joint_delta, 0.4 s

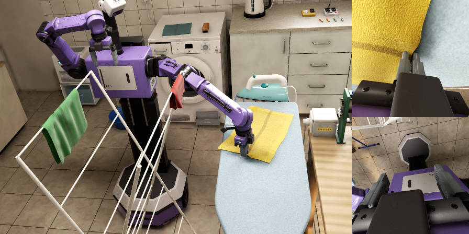R joints 156 13 81 88 18 -124 119, 283 28 1279, 0 0 -100, 0 -100 0, 94. L joints 111 32 -43 45 52 -81 37, 470 683 896, -6 3 -100, 94 -35 -6, 9. Torso joints 726. Camera 1803 747 2028, -80 -22 -56, -18 98 -12

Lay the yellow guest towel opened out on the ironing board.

R501496500495503497501500 L608526480621546590353496 T499
